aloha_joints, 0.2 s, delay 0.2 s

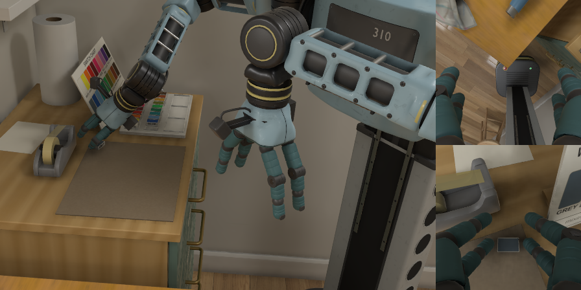R joints 81 83 -113 115 -149 71 21, 437 -490 834, 35 -54 -77, -84 -55 -1, 37, tips 19 -27 131, 19 27 131, -19 27 131, -19 -27 131. L joints 96 35 -84 106 -82 98 -18, 431 92 1027, 0 0 -100, 0 -100 0, 112, tips 19 66 131, 19 -66 131, -19 -66 131, -19 66 131. Torso joints 684. Base. Camera 872 551 1446, -54 -68 -49, -80 59 6
[1.684, 0.611, -1.464, 1.851, -1.434, 1.710, -0.316, 1.00, 0.019, 0.066, 0.131, 0.019, -0.066, 0.131, -0.019, -0.066, 0.131, -0.019, 0.066, 0.131, 1.415, 1.454, -1.966, 2.014, -2.597, 1.236, 0.368, 0.33, 0.019, -0.027, 0.131, 0.019, 0.027, 0.131, -0.019, 0.027, 0.131, -0.019, -0.027, 0.131, 0.684, 0.000, 0.000, 0.000]

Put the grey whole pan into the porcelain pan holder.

[1.682, 0.611, -1.465, 1.852, -1.436, 1.708, -0.316, 1.00, 0.019, 0.066, 0.131, 0.019, -0.066, 0.131, -0.019, -0.066, 0.131, -0.019, 0.066, 0.131, 1.488, 1.438, -2.063, 2.001, -2.602, 1.218, 0.393, 0.32, 0.019, -0.024, 0.131, 0.019, 0.025, 0.131, -0.019, 0.025, 0.131, -0.019, -0.024, 0.131, 0.685, 0.000, 0.000, 0.000]
